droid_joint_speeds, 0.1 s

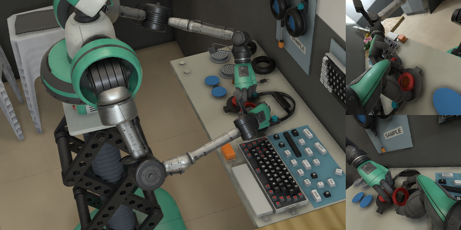R joints 6 28 -8 99 74 -53 12, 481 -129 52, -8 80 -60, 100 10 0, 52, tips 15 13 124, 24 81 126, 6 80 125, -10 40 58, -21 40 53. L joints 61 14 -67 65 90 -71 -67, 484 -42 30, 0 0 -100, 27 96 0, 50, tips 15 -13 124, 24 -78 125, 6 -78 125, -10 -43 56, -22 -42 51. Torso joints 327. Base. Camera -58 -1369 1249, 16 73 -66, 95 -29 -9

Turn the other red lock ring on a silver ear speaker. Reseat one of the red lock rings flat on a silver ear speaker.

[0.02, 0.09, 0.09, 0.07, 0.07, -0.10, 0.06, 0.61, 0.000, 0.000, 0.000, 0.000, 0.000, 0.000, 0.000, 0.000, 0.000, 0.004, 0.009, -0.003, 0.000, 0.000, 0.000, 0.00, 0.00, 0.00, 0.00, 0.00, 0.00, 0.00, 0.63, 0.000, 0.000, 0.000, 0.000, 0.000, 0.000, 0.000, 0.000, 0.000, 0.000, 0.000, 0.000, 0.000, 0.000, 0.000, 0.000, 0.000, 0.000, 0.00]
